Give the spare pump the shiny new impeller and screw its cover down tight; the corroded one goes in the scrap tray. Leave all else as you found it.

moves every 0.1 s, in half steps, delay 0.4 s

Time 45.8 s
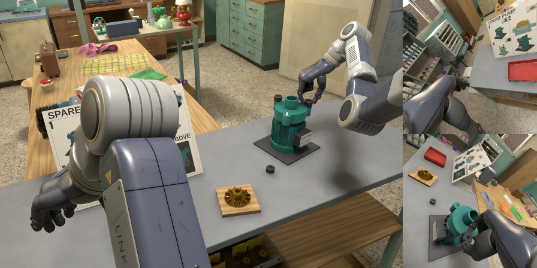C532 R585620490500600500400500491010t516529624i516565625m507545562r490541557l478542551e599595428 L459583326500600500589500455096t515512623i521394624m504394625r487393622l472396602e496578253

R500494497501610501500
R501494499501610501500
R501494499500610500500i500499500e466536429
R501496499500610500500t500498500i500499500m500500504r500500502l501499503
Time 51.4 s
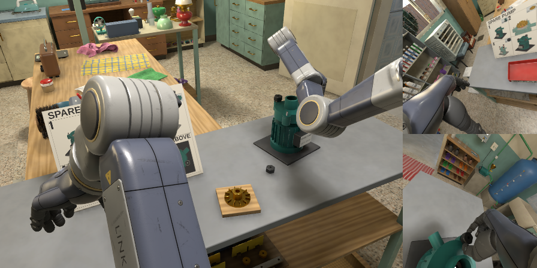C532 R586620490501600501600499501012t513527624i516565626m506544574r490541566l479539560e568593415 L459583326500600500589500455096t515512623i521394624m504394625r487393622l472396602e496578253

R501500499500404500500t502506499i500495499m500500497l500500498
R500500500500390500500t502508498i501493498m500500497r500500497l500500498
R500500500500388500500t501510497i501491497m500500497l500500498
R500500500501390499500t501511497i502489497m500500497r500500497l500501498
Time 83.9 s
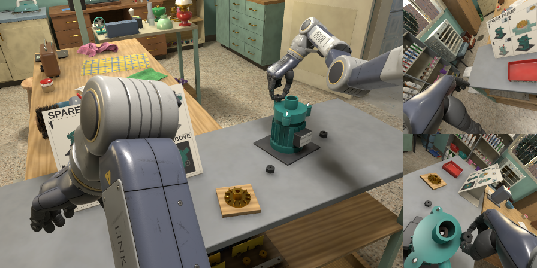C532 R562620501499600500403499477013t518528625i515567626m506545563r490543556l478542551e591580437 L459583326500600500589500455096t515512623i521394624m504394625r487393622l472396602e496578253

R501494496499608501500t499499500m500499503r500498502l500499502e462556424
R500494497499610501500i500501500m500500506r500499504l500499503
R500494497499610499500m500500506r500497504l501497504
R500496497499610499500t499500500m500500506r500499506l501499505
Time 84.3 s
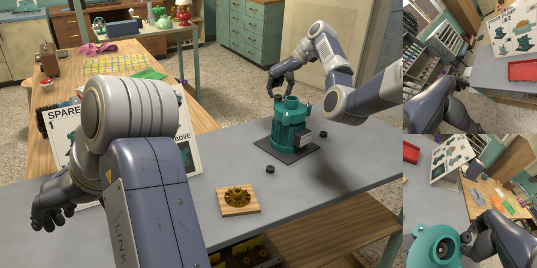C532 R563619501500600500410500543017t517524625i515569625m506545563r490543556l478542551e586596423 L459583326500600500589500455096t515512623i521394624m504394625r487393622l472396602e496578253

R501498499499610499500m500499504
R500500500499608499500m500499504r500500504l500500503
R500500500500608497500m500500502
R500502500500610497500m500500502r500500502l500500502
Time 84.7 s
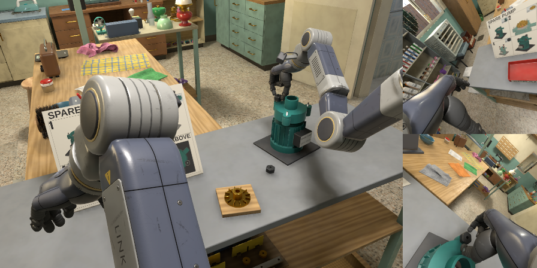C532 R563619501499600499471501596018t516524624i515570625m506544569r490540561l479539555e578603409 L459583326500600500589499455096t515512623i521394624m504394625r487393622l472396602e496578253

R500502500499610499500
R500500500499608499500t500505500i500496500
R500500500497600497500i500491500r500500501
R503500500499592499500t500505500
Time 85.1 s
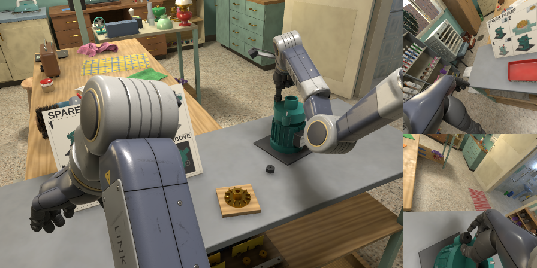C532 R563619501498600500550501587017t515524624i515570625m506543573r490540565l478539558e570599408 L459583326500600500589500455096t515512623i521394624m504394625r487393622l472396602e496578253

R504498498499568499500t500502500i500502500
R503498497500532500500t501507498i501496498r500500499
R501498496500486500500t502514496i501490496m500500497r500500497l501500498
R503498497500444500500t502518494i502484495
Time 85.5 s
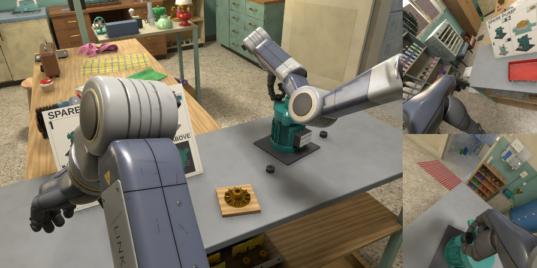C532 R562620501499600500596501529012t515527625i515565626m507543574r490540566l478540559e563583420 L459583326500600500589500455096t515512623i521394624m504394625r487393622l472396602e496578253

R501498499500416500500m500500497r500500497l501500497
R501498499501400501500t500516495m500500497r500500497
R501498499501392501500m500500497l500500498
R503498497503390500500m500500497r500500497l500500498
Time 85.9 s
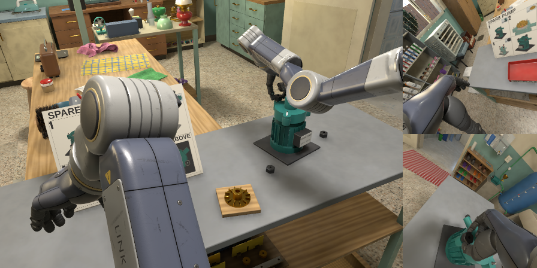C532 R562620501499600499594501534010t516529624i515565625m507543572r490540564l479540558e563584419 L459583326500600500589499455096t515512623i521394624m504394625r487393622l472396602e496578253

R503498500503390500500m500500497l500500498
R503498500501390501500
R504498498501390501500m500500497r500501497l500501498
R503498500501388501500
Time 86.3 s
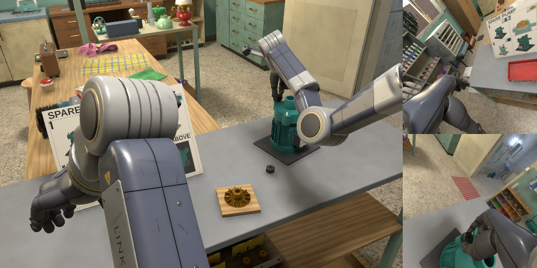C532 R562620501499600499543501590009t516529624i515565625m507543568r490540561l479540555e570600408 L459583326500600500589499455096t515512623i521394624m504394625r487393622l472396602e496578253

R503498500500388500500
R503498500501388501500t499516495m500501498r500501498l500501498
R503498500500388503500
R503498500499388501500
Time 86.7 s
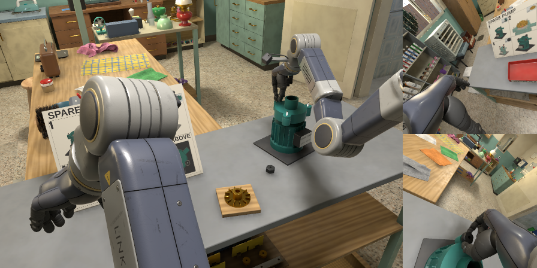C532 R562620501500600499463501593010t516529624i515565625m507543565r490541558l479540553e579603410 L459583326500600500589500455096t515512623i521394624m504394625r487393622l472396602e496578253

R504498501499392501500i503485495m500501499r499502499
R504498501499404501500
R503498500499414501500
R503498500499432501500t499509498i501491498
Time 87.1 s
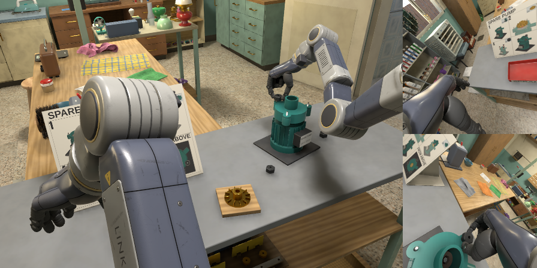C532 R562620501500600500406500534010t516529624i515565625m507544563r490542556l478541551e586595424 L459583326500600500589500455096t515512623i521394624m504394625r487393622l472396602e496578253

Rt500502500i500499500r500499500
R503496500500506500500t500499500i499501500
R501496499500544500500t499497500i499502500e481546468
R503496497497570500500
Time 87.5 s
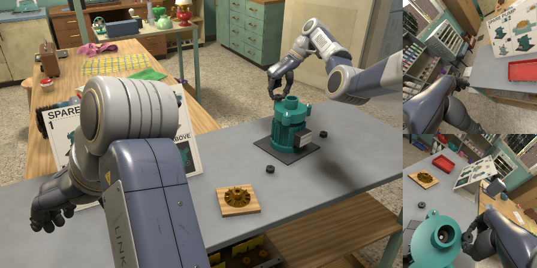C532 R562620501499600500404499472010t516529624i517565625m507545563r490543556l478542551e592579438 L459583326500600500589500455096t515512623i521394624m504394625r487393622l472396602e496578253

R503496497497588500500i500501500
R501494496499600499500
R501492496500608500500
R501492496500610500500t500499500m500499503r500499502l500499501
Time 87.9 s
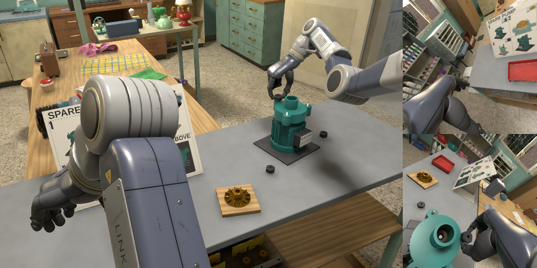C532 R562620501499600500400499497015t516526624i516568625m507545562r490542556l478542551e589586432 L459583326500600500589499455096t515512623i521394624m504394625r487393622l472396602e496578253

R501494499500608500500t500498500i500501500m500498507r500499504l501497503
R500496500500608500500m500498507l501498505e463522446
R501498499499610499500
R499498499499610499500m500500504r500500502l500500503
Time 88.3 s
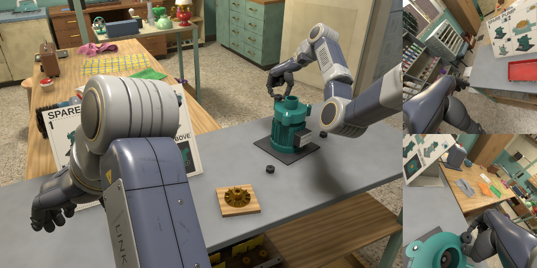C532 R563619501499600499428500569015t515526624i516568625m507545563r490542556l478541551e583600417 L459583326500600500589500455096t515512623i521394624m504394625r487393622l472396602e496578253

R500498500499610499500m500501504r500500502
R500500500499610499500i499501500l500500502
R500502500499610499500r500500502
R500502500499610499500m499500501r500499505l501500503
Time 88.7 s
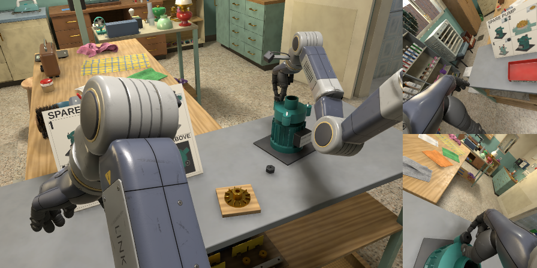C532 R563619501499600499501501600016t515524624i516569625m507543570r490541560l479539556e575603407 L459583326500600500589500455096t515512623i521394624m504394625r487393622l472396602e496578253

R501502499499604499500t499508500i500492500r500499504
R501500499497596497500t500503500i500497500
R503500500499582499500t500508498i501492498m500500498r500500499l500500499
R504498498501548499500t501502499i500497499m500500501r500500501l500501500
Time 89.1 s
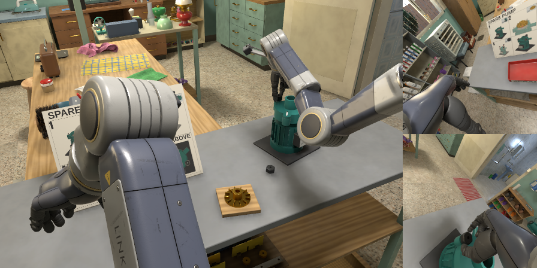C532 R563620501498600500574502567017t515524624i515570625m507544573r490541563l478539558e566593412 L459583326500600500589500455096t515512623i521394624m504394625r487393622l472396602e496578253

R503496497t501509498i501491498m500500499r500500498l500500498
Rt503515496i502486496m500500497r500500497l501500497
Rt503517496i502485496r500500497l501500497
Rm500500497r500500497l501501497
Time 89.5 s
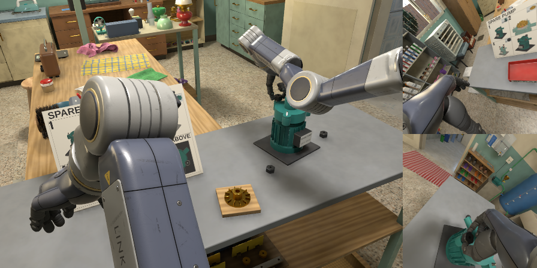C532 R563620501500600500599500517012t514527624i515565625m506544573r490540565l479539559e563579423 L459583326500600500589500455096t515512623i521394624m504394625r487393622l472396602e496578253

Rm500500497r500500497l500500498
Ri502485495m500500497l500500498
R503496497t503516495m500500497r500500497l500500498
hold
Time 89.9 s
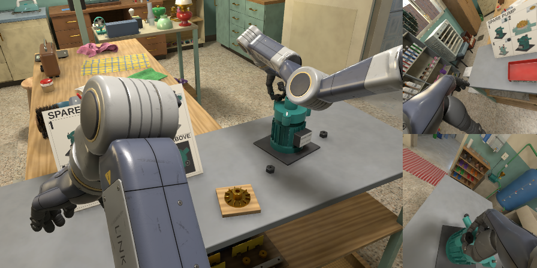C532 R562620501500600500599500516010t514529624i516564625m506544570r490540562l479540556e563578423 L459583326500600500589500455096t515512623i521394624m504394625r487393622l472396602e496578253

Rm500500497r500501497l500501498
hold
hold
R503496497500476500500m500501498r500501499l500501499
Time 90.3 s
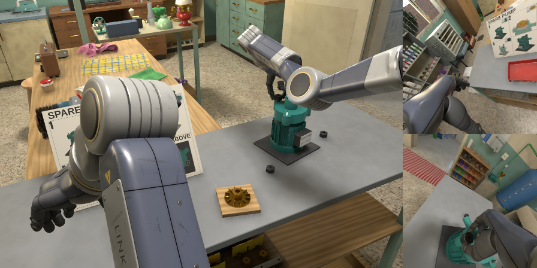C532 R562620501500600500599500516010t515529624i515564625m506544567r490540559l479540553e563578423 L459583326500600500589499455096t515512623i521394624m504394625r487393622l472396602e496578253

R503496497500440500500
R503496497500412500500
R501498499500398500500r499501499
R501498499501392501500
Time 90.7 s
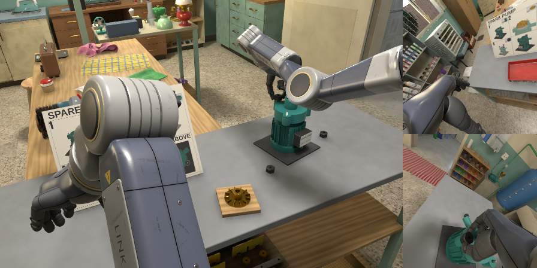C532 R563620501499600500597501523010t516529624i515564625m506544564r490541557l478541552e563581421 L459583326500600500589499455096t515512623i521394624m504394625r487393622l472396602e496578253

R503496497501390501500
R503496497503388500500
R501498499503388500500t499515495r500501500
R503496497501390501500
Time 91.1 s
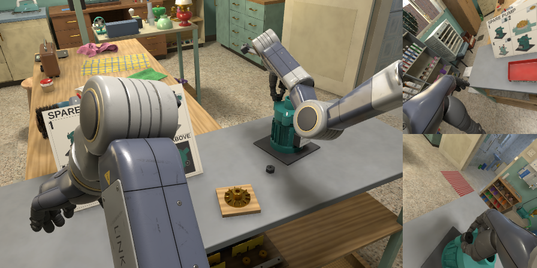C532 R563620501499600499558502582010t517529624i515564625m506545563r490542556l478541551e568597409 L459583326500600500589499455096t515512623i521394624m504394625r487393622l472396602e496578253

R504496498500390500500
R503498500500388500500
R503496500500388503500
R503496500500388503500
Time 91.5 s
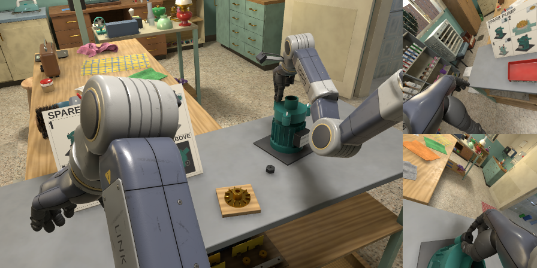C532 R562620501500600499478501598010t517529624i515565625m506545563r490543556l478541551e577604408 L459583326500600500589500455096t515512623i521394624m504394625r487393622l472396602e496578253

R503496500500388503500t498515495
R503496500499394501500
R504496498499406501500
R503496500500414500500t498515496
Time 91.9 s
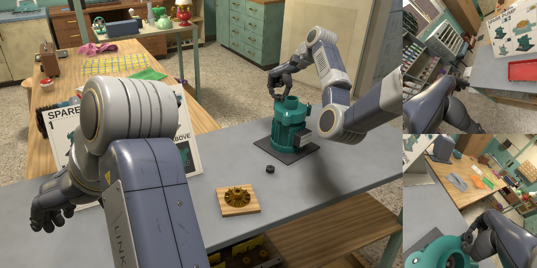C532 R562620501500600500413500549010t517529624i515564625m506545563r490543556l478541551e584597421 L459583326500600500589500455096t515512623i521394624m504394625r487393622l472396602e496578253

R504496498500440500500t499507498i501493498
Rt500499500i500501500
R503496500499516501500t500498500i500501500
R503494500497554500500t499497500i500502500e478550465
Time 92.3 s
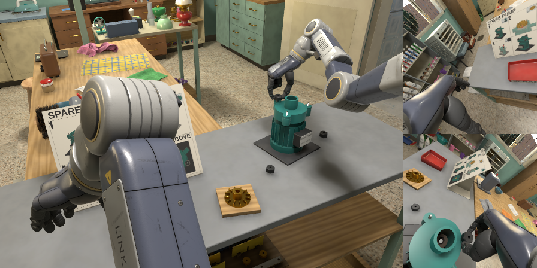C532 R562620501500600500402500479010t517529624i515564625m506545563r490543556l478541551e591582436 L459583326500600500589500455096t515512623i521394624m504394625r487393622l472396602e496578253

R503494497497578500500
R503494494499592499500
R503494494499602499500t500499500
R501494496500608500500
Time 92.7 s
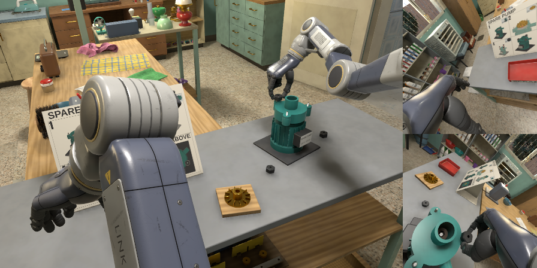C532 R562619501499600500401499487014t517527624i515567625m506545563r490543556l478541551e590583435 L459583326500600500589499455096t515512623i521394624m504394625r487393622l472396602e496578253

R501492499500610500500
R501494499500610500500
R501496499500608500500
R499498499500608500500
